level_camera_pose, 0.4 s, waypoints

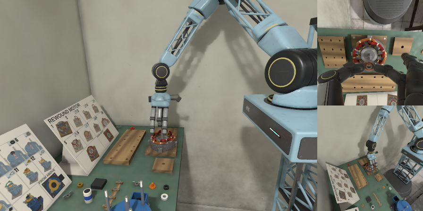R 2 389 909, -1 100 -4, -19 -4 -98, 21, tips 0 -26 158, 30 94 177, 0 19 161, -30 95 176. Base. Camera 1292, -1 30 95, 100 4 0
R501597477499600496481496402021t500500500i500500500m500500500r500500500 B500500500

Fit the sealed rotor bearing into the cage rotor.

R501598477500600498481498402006t500507497m500490496r500501500
